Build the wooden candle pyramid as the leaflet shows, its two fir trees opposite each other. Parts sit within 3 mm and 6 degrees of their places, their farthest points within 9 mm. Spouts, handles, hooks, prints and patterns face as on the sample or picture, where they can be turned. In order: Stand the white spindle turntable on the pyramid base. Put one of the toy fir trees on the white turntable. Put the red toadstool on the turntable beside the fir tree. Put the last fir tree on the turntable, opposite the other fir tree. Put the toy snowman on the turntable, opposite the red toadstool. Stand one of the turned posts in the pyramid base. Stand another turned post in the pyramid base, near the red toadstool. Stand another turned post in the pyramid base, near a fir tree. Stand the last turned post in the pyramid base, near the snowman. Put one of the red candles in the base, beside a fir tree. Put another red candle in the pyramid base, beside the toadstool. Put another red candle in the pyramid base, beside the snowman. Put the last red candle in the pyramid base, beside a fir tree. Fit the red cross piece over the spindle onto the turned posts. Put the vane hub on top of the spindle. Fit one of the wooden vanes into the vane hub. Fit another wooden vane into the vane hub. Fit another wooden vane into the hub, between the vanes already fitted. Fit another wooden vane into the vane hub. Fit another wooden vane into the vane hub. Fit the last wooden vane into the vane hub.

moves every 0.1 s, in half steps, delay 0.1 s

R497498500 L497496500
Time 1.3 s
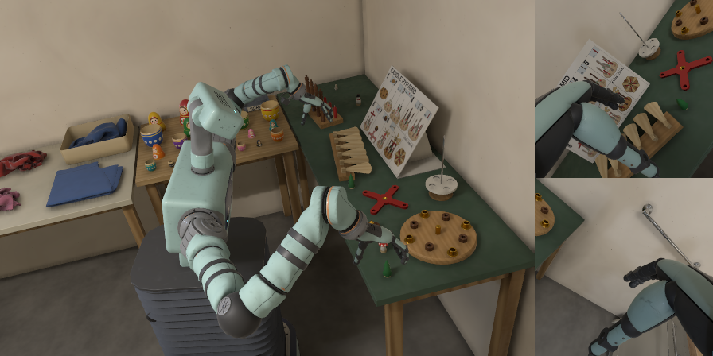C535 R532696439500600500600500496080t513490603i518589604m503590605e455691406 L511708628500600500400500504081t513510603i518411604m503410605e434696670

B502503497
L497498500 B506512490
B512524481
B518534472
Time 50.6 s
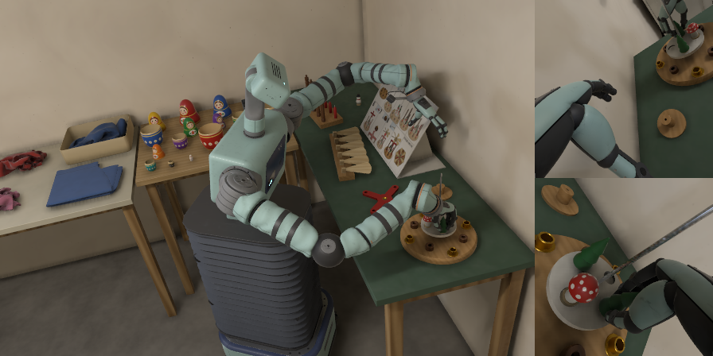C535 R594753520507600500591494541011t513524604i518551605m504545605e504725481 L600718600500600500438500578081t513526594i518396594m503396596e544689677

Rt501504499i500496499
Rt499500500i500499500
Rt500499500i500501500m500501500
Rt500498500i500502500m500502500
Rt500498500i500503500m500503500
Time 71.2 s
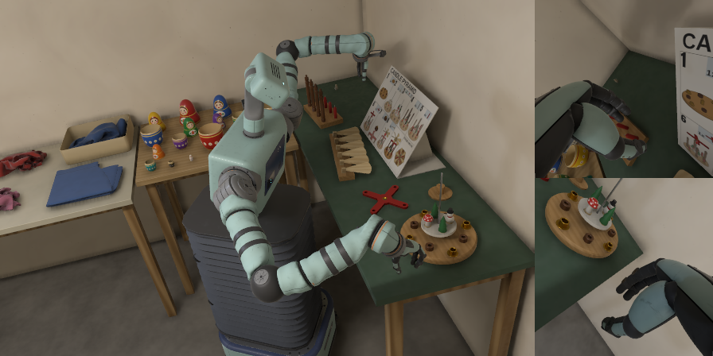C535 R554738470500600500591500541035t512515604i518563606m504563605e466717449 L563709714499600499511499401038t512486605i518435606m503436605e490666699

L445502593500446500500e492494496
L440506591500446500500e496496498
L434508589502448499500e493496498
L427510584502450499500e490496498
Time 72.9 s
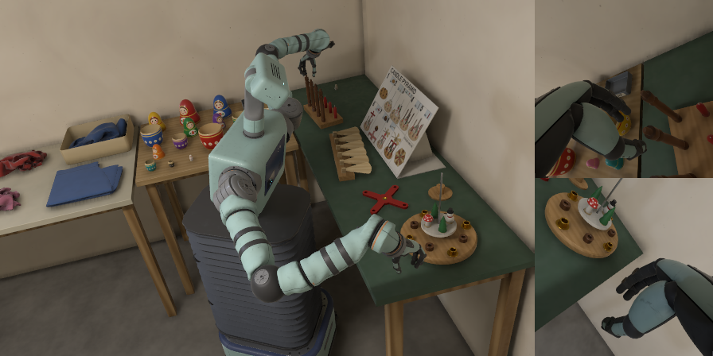C535 R555738471500600500591500541035t512515604i518563606m504563605e466717449 L512720761502600498573497431038t512486605i518435606m503436605e471668698

hold
L497498497
L496496495
hold
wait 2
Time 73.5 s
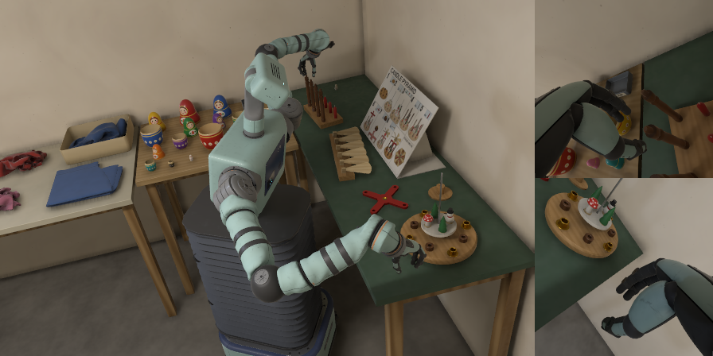C535 R554738471500600500591500541035t512515604i518563606m504563605e466717449 L512720761502600498573497431038t512486605i518435606m503436605e471667698

L503512503
L507528505
L504548502
L500566500
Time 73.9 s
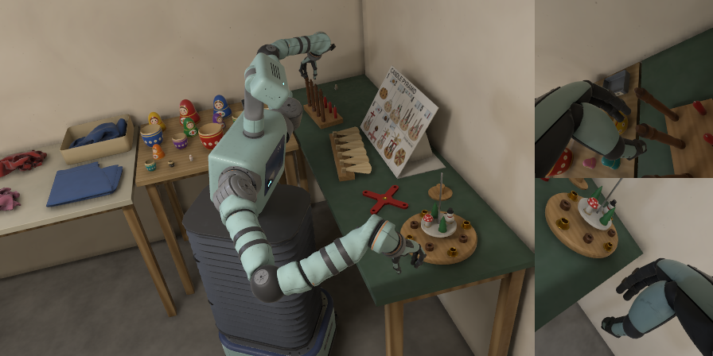C535 R555738470500600500591500541035t512515604i518563606m504563605e466717449 L513727762502600498573497432038t512486605i518435606m503436605e473669699

L497572500e522502505
L497570500t500497500i500504500m500503500e531494503
L497554500t501496500i500503500m500501500e527498504
L497536500t501492499i500506499m500502500e521500503
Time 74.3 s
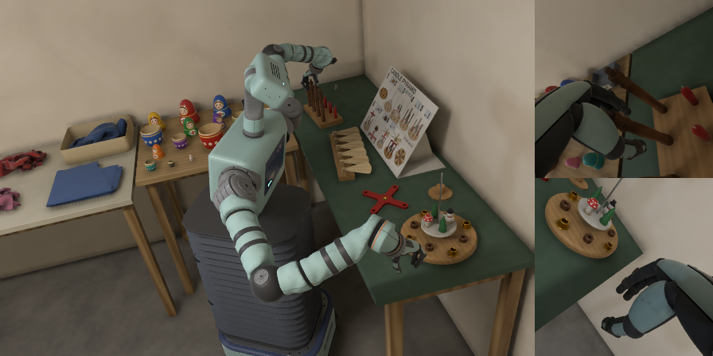C535 R555738471500600500591500541035t512515604i518563606m504563605e466717449 L514742762502600498573497431034t513484605i518438606m503437605e478669700

L496518498t500498500i500502500e513498500
Lt500495499i500505499m500503500
Lt500502500i500499500m500502500
Lt500499500i500502500m500502500
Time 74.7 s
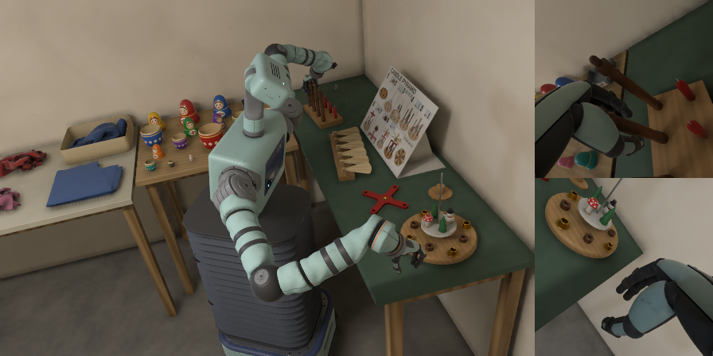C535 R555738471500600500591500541035t512515604i518563606m504563605e466717449 L513745762502600498573497431027t513480604i518442605m503439605e479669700

Lt500497500i500504500m500505500
Li500504500
Li500505500m500505500
Lt500497500i500504500m500505500
Lt500497500i500504500m500505500
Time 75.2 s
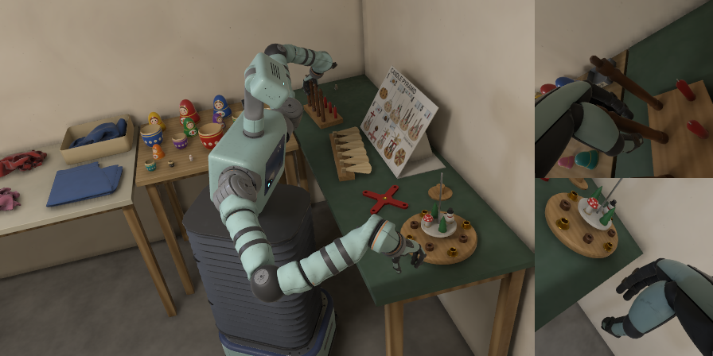C535 R555738471500600500591500541035t512515604i518563606m504563605e466717449 L513745762502600498573497431019t513477604i518446605m503445605e479669700

Li500505500m500505500
Lt500502500i499500500m500505500
Li500499500m500505500
Lm500505500
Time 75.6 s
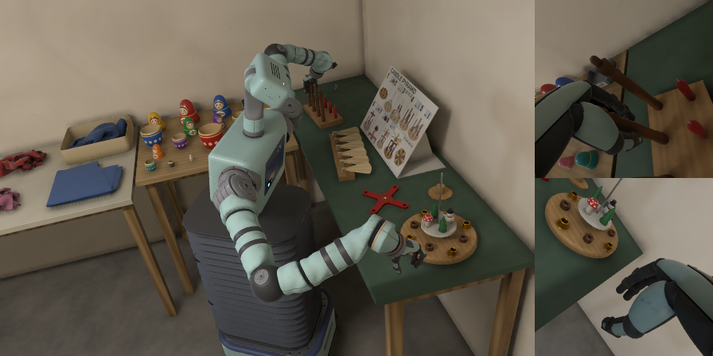C535 R554738471500600500591500541035t512515604i518563606m504563605e466717449 L513744762502600498573497431015t513477604i518448606m503451605e479669700

Lm500506500
Lt500496499i500503499m500501499
Lt500491498i499506498m500501498
Lt500492499m501500499
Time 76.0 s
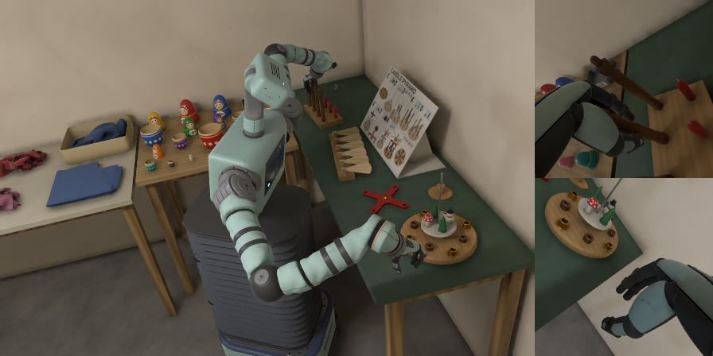C535 R555738471500600500591500541035t512515604i518563606m504563605e466717449 L513745762502600498573497431014t513478604i518449605m503454606e479669700

Lm501502499
Lt500493499i500505499
Lt500492498m500503498
hold
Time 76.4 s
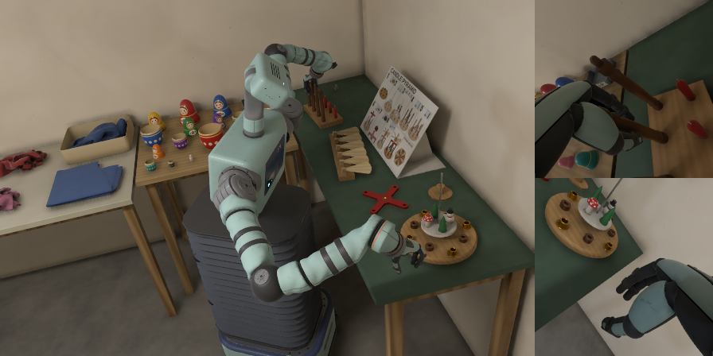C535 R555738471500600500591500541035t512515604i518563606m504563605e466717449 L513745762502600498573497431012t513476604i518449605m504453605e479669700

hold
Li500506498
Lt500494498i500504498m500502499
Lt500498500i500501500m500501500
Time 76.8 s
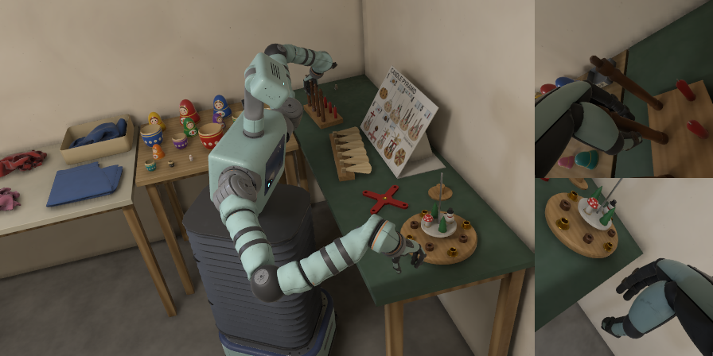C535 R555738471500600500591500541035t512515604i518563606m504563605e466717449 L513745762502600498573497431012t513476604i518449605m503453605e479669700

Lt500501500i500499500m500499500
Lt500501500i500498500m500498500
Lt500502500i500498500m500498500
Lt500502500i500497500m500497500
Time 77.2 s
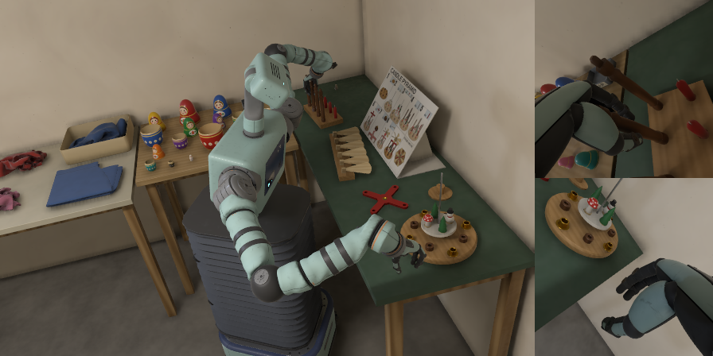C535 R554738471500600500591500541035t512515604i518563606m504563605e466717449 L513745762502600498573497431015t513477604i518448605m503452605e479669700

Lt500505500i500494500m500493500
Lt500503500m500491500
Lt500501500
hold
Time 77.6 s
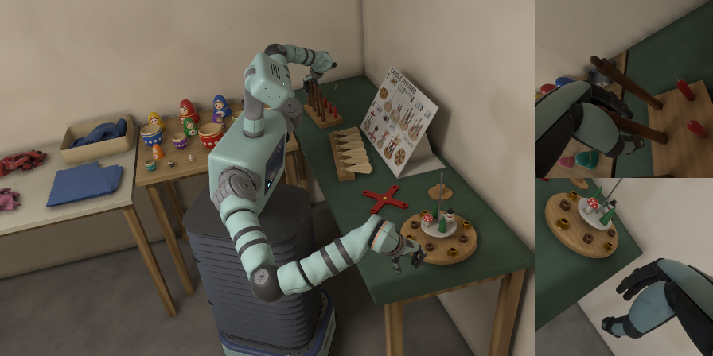C535 R555738471500600500591500541035t512515604i518563606m504563605e466717449 L513745762502600498573497431024t513481604i518443605m503446605e479669700

hold
Lm500499500
Lt500497500i499502500m500503500
Lt500495500i499505500m500505500
Lt500495500
Lt500496500i500505500m500505500
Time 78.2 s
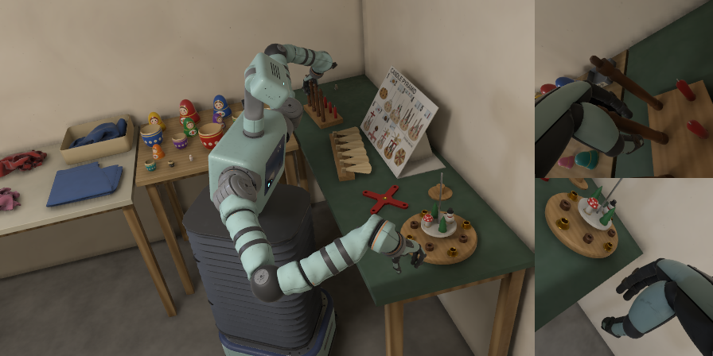C535 R555738471500600500591500541035t512515604i518563606m504563605e466717449 L513745762502600498573497431020t513477604i517444605m503445605e479669700

Lt500496500i500505500m500505500
Lt500496500i500505500m500505500
Lt500501500i501500500m500505500
Lt500499500i500501500m500501500
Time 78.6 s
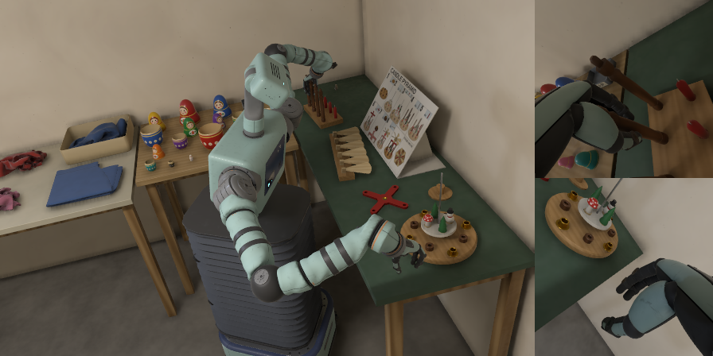C535 R554738471500600500591500541035t512515604i518563606m504563605e466717449 L513744762502600498573497431014t513475605i518448606m503450605e479669700

Lt501493498i500505498m500501499
Lt501487496i499508497m500502498
hold
hold
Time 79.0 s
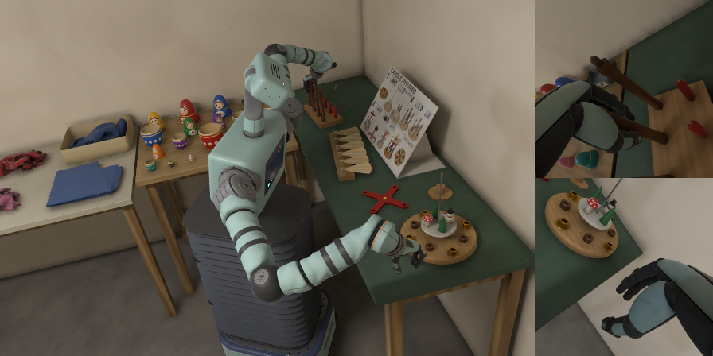C535 R555738471500600500591500541035t512515604i518563606m504563605e466717449 L513745762502600498573497431012t513474604i518449605m503451605e479669700

Lt501490497
Li500508498
Lt501489497
Lm501503499
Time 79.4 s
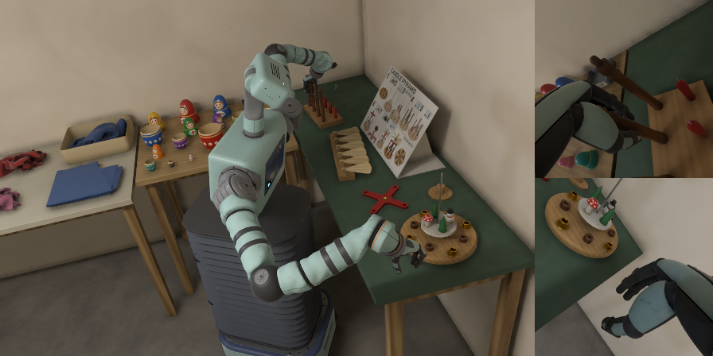C535 R555738471500600500591500541035t512515604i518563606m504563605e466717449 L513745762502600498573497431012t513474604i518448605m503451605e479669700

L499488498
L499480498i499509497
L497474500t501488497
L498464501
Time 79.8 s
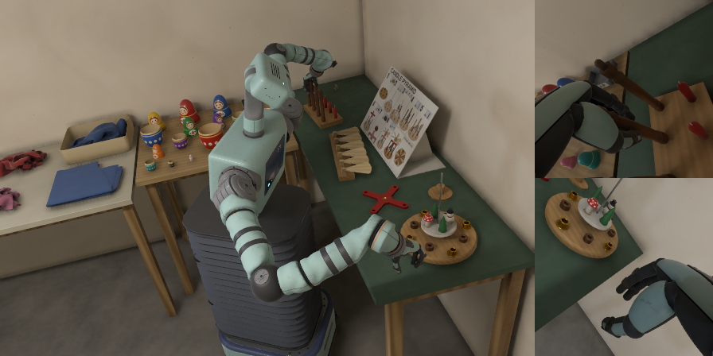C535 R555738471500600500591500541035t512515604i518563606m504563605e466717449 L513742762502600498573497431012t513474604i518449606m504451605e479668699

L506446498t501487496
L516432494e499486493
L540428482i500510497m500504499e513488494
L564434468t501486495m500504498e530488496
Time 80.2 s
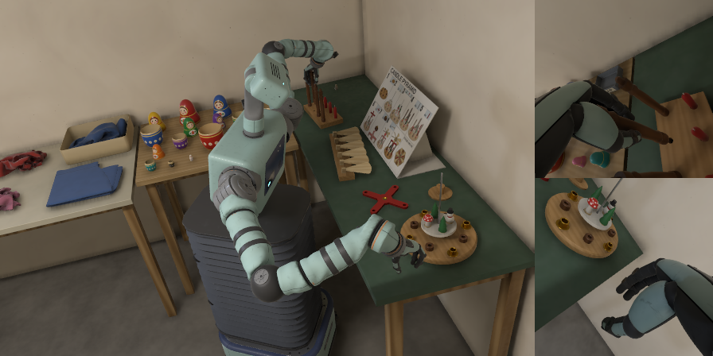C535 R554738471500600500591500541035t512515604i518563606m504563605e466717449 L518728760502600498573497431011t513473604i518449606m504451605e479665698

L578452450e539488496
L581468435t501487496e540490495
L577480423500508500500e533492496
L570486418500518500500e523496496
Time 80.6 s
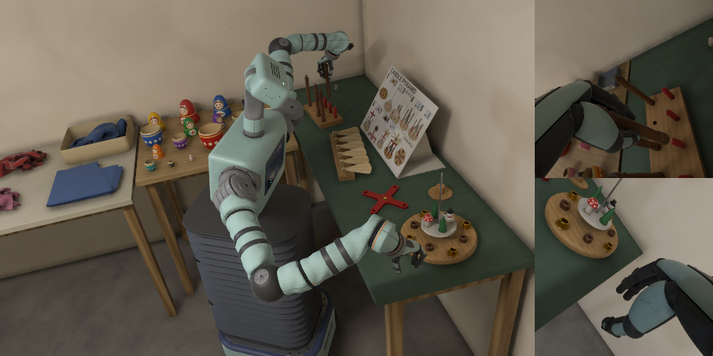C535 R555738471499600500591500541035t512515604i518563606m504563605e466717449 L536721747501600498571498430011t512473604i519449606m504451605e486663697

L565488412499532498500e512496498
L561490408499544498500e503498500
L556488404499550498500e498502501
L552490403497554500500e501506502
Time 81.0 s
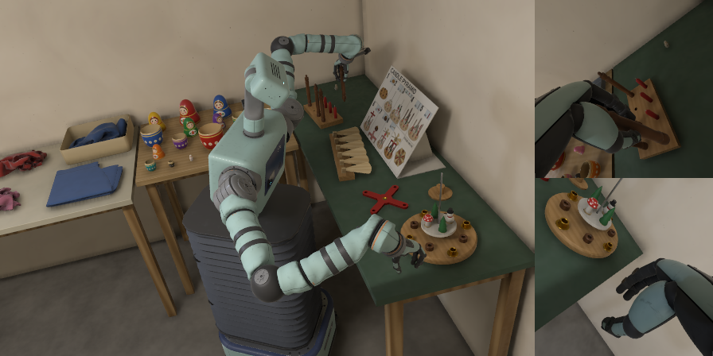C535 R554738471500600500591500541035t512515604i518563606m504563605e466717449 L550719727501600498547498412011t512473604i519449606m504451605e487662696

L548492401498554501500e505508503
L545492398499552498500e512508505
L542490397499552498500e519510505
L541490396497550500500t502486496e529512504
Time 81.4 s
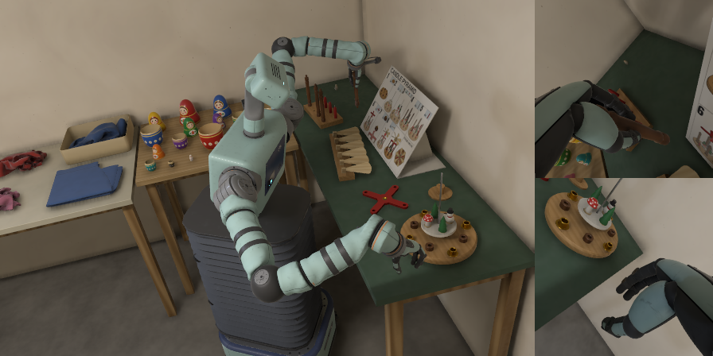C535 R555738470500600500591500541035t512515604i518563606m504563605e466717449 L559717708500600498514498401011t512473604i519449606m504451605e488663697

L538492396497548500500e537516503
L535492393497546500500e544518503
L533492392499546498500e551520502
L533494392499546498500
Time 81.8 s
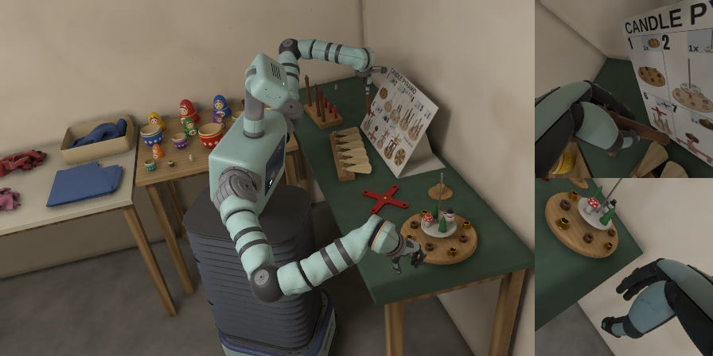C535 R555738470500600500591500541035t512515604i518563606m504563605e466717449 L568716682499600498474498403011t512473604i519449606m504451605e497667698

L530494392497546500500
L529494390498546501500
L529494390498544501500
L527494392497544500500
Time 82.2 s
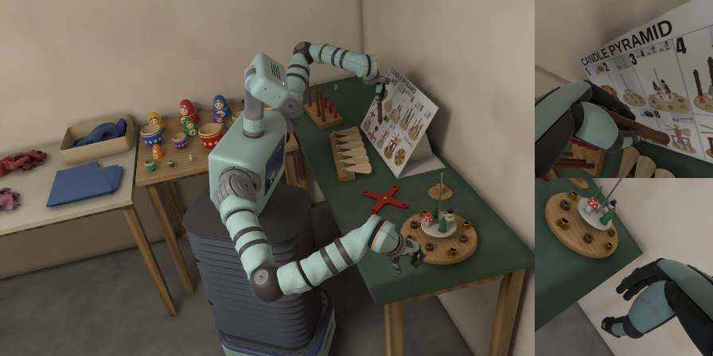C535 R554738470500600500591500541035t512515604i518563606m504563605e466717449 L574715662498600499447498415011t512473604i519449606m504451605e508671697

L526496390499544498500
L523496390499544498500t503486495i498510496
L521496391497544500500
L521498391497544500500
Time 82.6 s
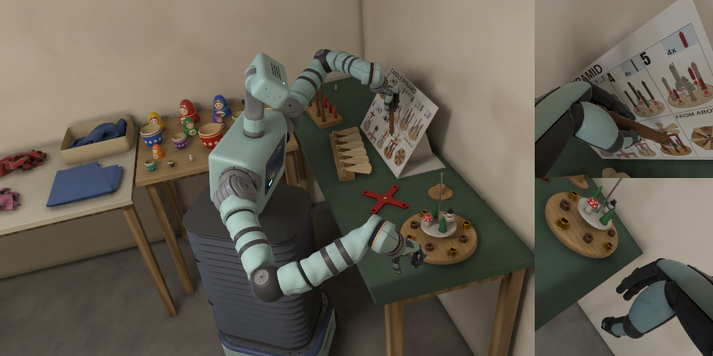C535 R555738470500600500591500541035t512515604i518563606m504563605e466717449 L581715635498600499420497440011t513473604i518449605m503451605e530681688

L521500391499546498500
L521502391500546500500
L520504390500546500500
L519506391497548500500
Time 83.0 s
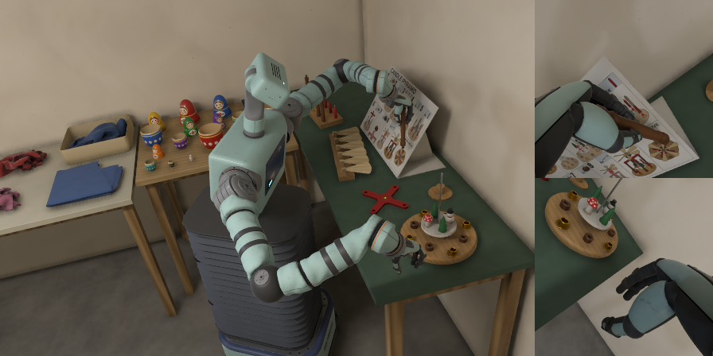C535 R554738470500600500591500541035t512515604i518563606m504563605e465717449 L586716611497600500404497471011t514473604i517448605m503451605e545688675

L520506392497550500500
L520510392499550498500
L520516392499550498500
L521518394499548498500
